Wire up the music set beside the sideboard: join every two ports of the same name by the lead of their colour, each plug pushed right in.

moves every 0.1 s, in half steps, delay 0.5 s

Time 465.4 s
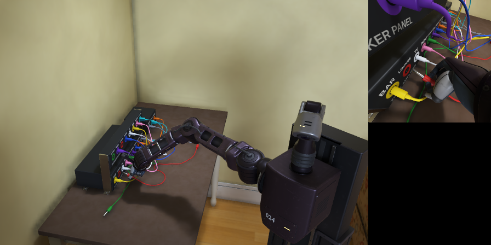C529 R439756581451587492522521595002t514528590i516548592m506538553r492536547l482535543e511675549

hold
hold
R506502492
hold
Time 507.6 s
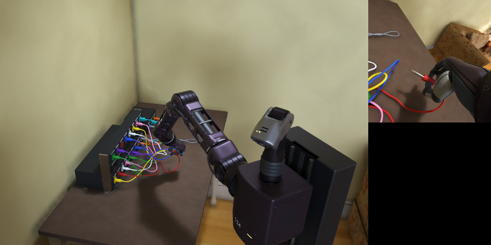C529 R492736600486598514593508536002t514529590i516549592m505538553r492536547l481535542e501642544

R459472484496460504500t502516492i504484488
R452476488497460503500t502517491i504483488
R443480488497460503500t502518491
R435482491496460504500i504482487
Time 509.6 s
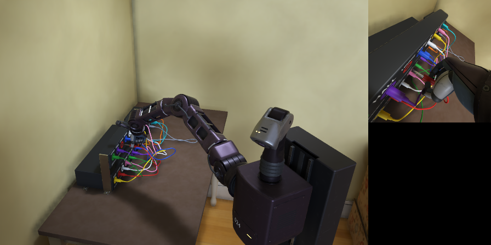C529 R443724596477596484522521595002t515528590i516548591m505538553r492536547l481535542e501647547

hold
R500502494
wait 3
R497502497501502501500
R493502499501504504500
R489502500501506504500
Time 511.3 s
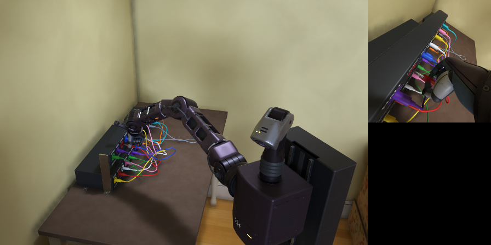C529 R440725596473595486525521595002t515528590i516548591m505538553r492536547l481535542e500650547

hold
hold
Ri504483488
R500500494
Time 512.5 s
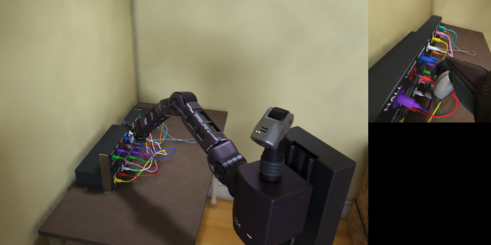C529 R438725597447585495525521595002t515528590i515548591m505538553r492536547l481535542e499642543

R482498498501504501500
R483500497501506501500
R482500496501506501500
R483500497500506500500
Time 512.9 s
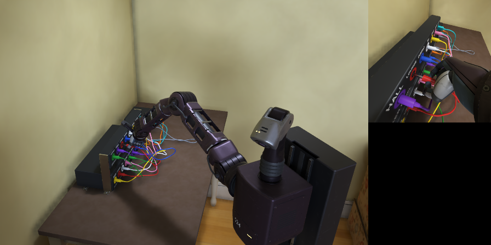C529 R438725597447585496528521594001t515529590i515549591m505538553r492536547l481535542e499642542

R480500497500506500500
R477500497501506501500
R476500496501506501500
R476500496501506501500
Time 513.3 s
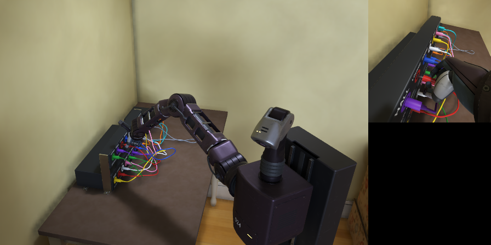C529 R435725597447585498530521593001t514529590i515549591m505538553r492536547l481535542e498644543

R476500496499506501500
R477500494500508503500t507525482i506475481
R479500493500512503500
R480500494501508501500
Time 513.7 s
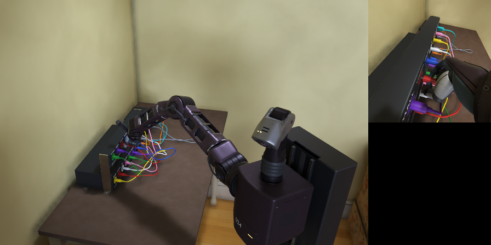C529 R433724598447585501534521592001t512530590i515549591m505538553r492536547l481535542e497647543

R482498496500496500500
R484498496501486501500
R483500497500484503500
R487502496501488501500
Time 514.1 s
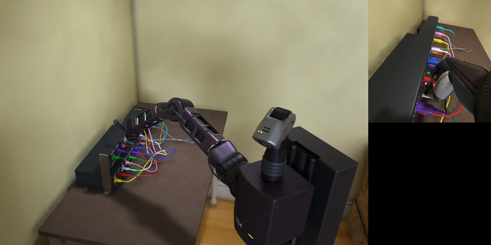C529 R431724598447585503540521589001t510530589i515549591m505538553r492536547l481535542e495649543

R490502493
R492502491500498500500
hold
hold
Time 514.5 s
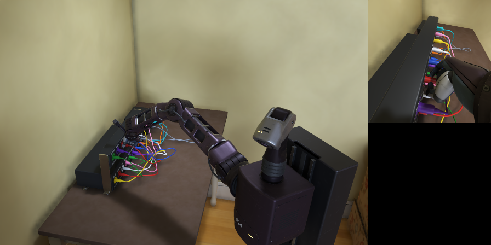C529 R431724598447585503538521590000t509531589i515550591m505538553r492536547l481535542e495650544

hold
hold
hold
R499500493t508521486i506477483m500500501r500500501l500500501
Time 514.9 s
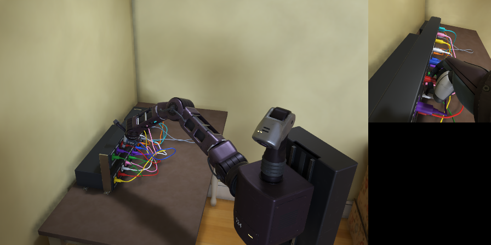C529 R431724598447585501535521591000t510531589i515550591m505538553r492536547l481535542e496649544

R506500494t506510494i503487492m500499504r500499503
Rt505496500i500502499m500499507r500498507l501497504
Rt504491502i499508500m500501506r500499504l501498506
Rt503490502i499509500m500501504r500500503
R503500494i499508500m500501504r500500503l500500503
R509484494t500498500i500502500r500500502
R517466492501500499500m500500504r500500502l500500501
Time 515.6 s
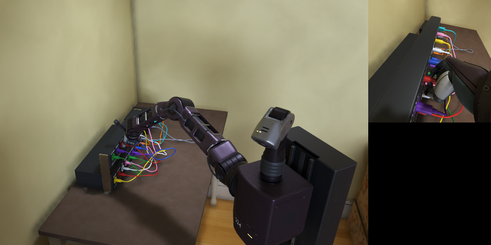C529 R431724598447585501535521591001t511530589i515549591m505537554r492535548l481535543e496648544

R544456485506498492500i500498500m500499502e516448485
R569460479511498483500
R593472478516498476500m500499499
R605484481517496472500
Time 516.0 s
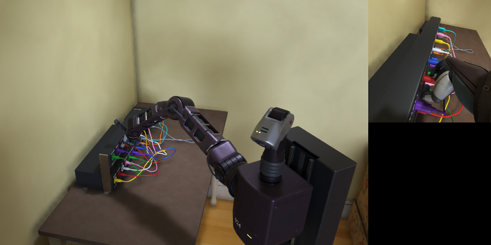C529 R432724598447585501535521591015t515520591i514559591m505538560r492534553l482533549e497647544

R609492494514494475500
R609496510511492480500
R609500530507488487500e530488510
R606502544504484493500e570496546
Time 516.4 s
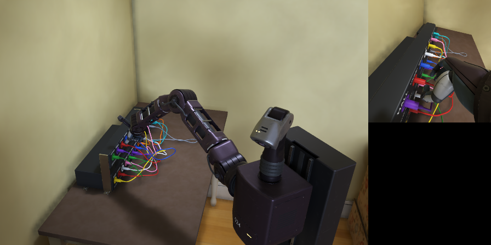C529 R439717596451587503535516592014t514521591i514558591m505537563r492534555l482533550e499636539

R602502551500482497500e608506573
R602506554499482499500e616516571
R600506556500482500500e600522556
R597504553501482499500
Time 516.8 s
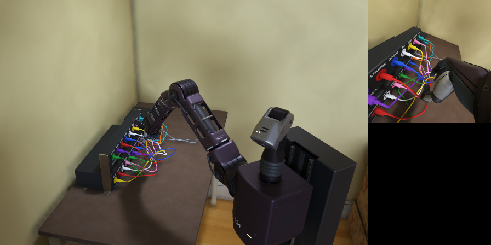C529 R460714596465593510533502595013t514521591i514558591m505536562r492534555l482533550e500626531

R597502553501482499500
R599502554501482499500
R599502554500482500500
R597502556500482500500
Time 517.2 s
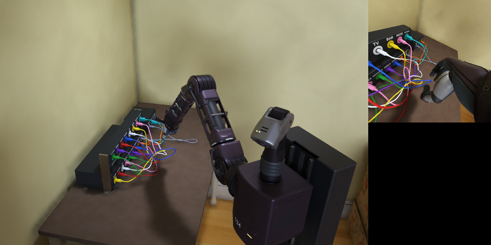C529 R481714606466594507521500598013t514521591i514558591m505536562r492534555l482533550e518624541

R596502554500482500500
R597502556501482499500
R596500554501484499500
R590500549501484499500e538576533
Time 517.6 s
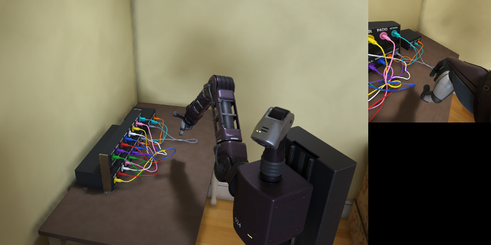C529 R500715618466594503509500600013t514521591i514558591m505536562r492534555l482533550e535628547

R572502536500488500500
R551502523500492500500
R525500509
R507500499501498499500
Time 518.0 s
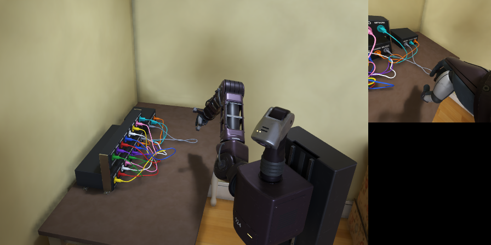C529 R519716629465594498496500600013t514521591i514558591m505536562r492534555l482533550e545635551

hold
hold
Rt499494500i499506500
Rt498486504i498517506
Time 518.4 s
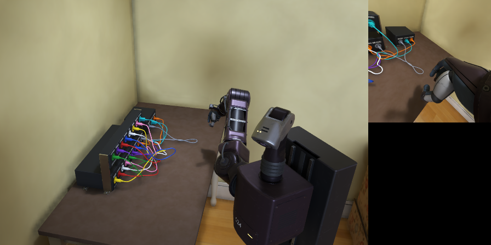C529 R534716638466594495487501599013t514521591i514558591m505536562r492534555l482533550e552645555

Rt499482509i499520511
Rt499485510
hold
Ri500501501
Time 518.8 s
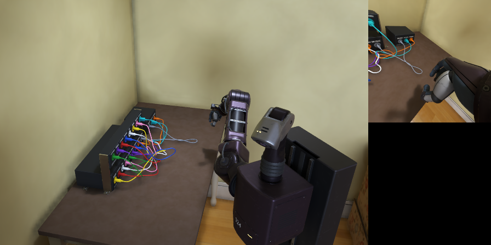C529 R535716639466594495486500599014t514521591i514558591m505536562r492534555l482533550e552646556

hold
Rt500499500
hold
hold
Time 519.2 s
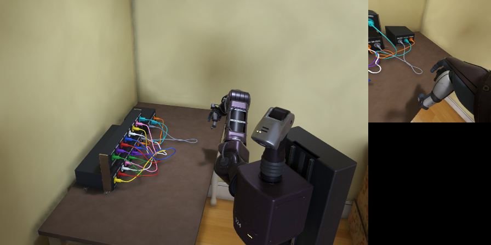C529 R535716639466594495486500599043t513502601i513579602m505536562r492534555l482533550e552646556

hold
hold
hold
hold
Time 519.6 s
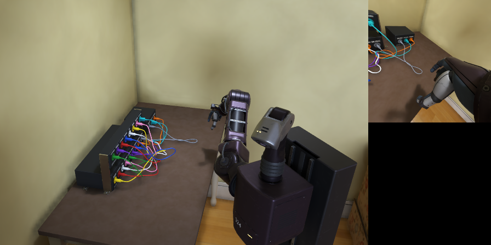C529 R535716639466594495486500599045t513500602i513579603m505536562r492534555l482533550e552646556

hold
hold
hold
hold
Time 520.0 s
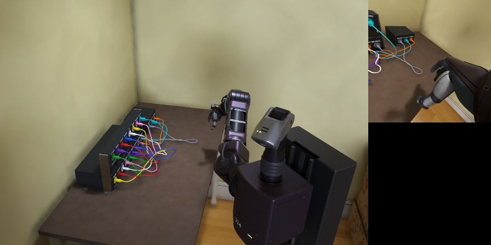C529 R535716639466594495486500599046t513499602i513579603m505536562r492534555l482533550e552646556

done
